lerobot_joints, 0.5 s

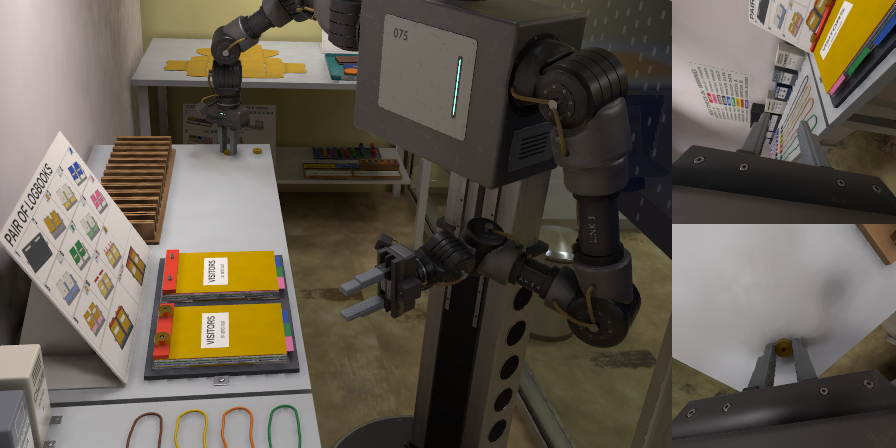R joints 90 113 -130 77 -51 8 -145, 59 -771 866, 0 0 -100, 36 -93 0, 24. L joints -12 17 -71 128 69 -7 -109, 366 113 969, 99 -6 -10, -10 1 -100, 40. Torso joints 825. Base. Camera 1024 861 1616, -57 -68 -46, -78 62 5
{"right_j1.pos": 90.2, "right_j2.pos": 113.3, "right_j3.pos": -129.7, "right_j4.pos": 76.7, "right_j5.pos": -51.1, "right_j6.pos": 8.4, "right_j7.pos": -145.0, "right_grip.pos": 22, "left_j1.pos": -11.8, "left_j2.pos": 17.3, "left_j3.pos": -70.6, "left_j4.pos": 128.1, "left_j5.pos": 69.1, "left_j6.pos": -7.1, "left_j7.pos": -109.0, "left_grip.pos": 36, "t1.pos": 825.1, "forward.pos": 0.0, "left.pos": 0.0, "turn_left.pos": 0.0}

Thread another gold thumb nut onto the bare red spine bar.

{"right_j1.pos": 82.9, "right_j2.pos": 116.2, "right_j3.pos": -116.5, "right_j4.pos": 83.0, "right_j5.pos": -57.3, "right_j6.pos": 6.9, "right_j7.pos": -143.8, "right_grip.pos": 11, "left_j1.pos": -11.8, "left_j2.pos": 17.3, "left_j3.pos": -70.6, "left_j4.pos": 128.1, "left_j5.pos": 69.1, "left_j6.pos": -7.1, "left_j7.pos": -108.9, "left_grip.pos": 36, "t1.pos": 825.2, "forward.pos": 0.1, "left.pos": 0.0, "turn_left.pos": 0.0}
